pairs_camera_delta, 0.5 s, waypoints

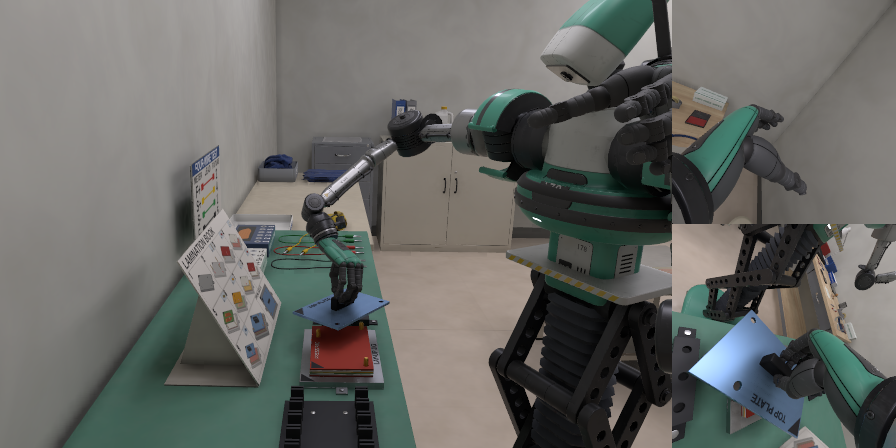R 16 169 1314, -12 99 2, 83 11 -55, 12, tips 15 33 124, 21 61 125, 4 61 125, -13 60 121, -28 58 110. L 205 -88 478, -93 33 -16, -23 -18 96, 96, tips 15 12 123, 21 -106 124, 4 -106 125, -13 -107 122, -28 -104 102. Base. Camera 623, 2 -96 -26

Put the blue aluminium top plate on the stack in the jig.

R: position x=-3 y=+23 z=-52 rotation rx=+0.0 ry=-21.5 rz=-5.8 grip=-12 thumb thumb_x=-2 thumb_y=+26 thumb_z=-11 index index_x=-1 index_y=-16 index_z=-6 middle middle_x=+0 middle_y=-7 middle_z=-3 ring ring_x=+0 ring_y=-4 ring_z=-1 | L: position x=+1 y=+0 z=+0 | base forward=+0 left=+0 turn_left=+0.0
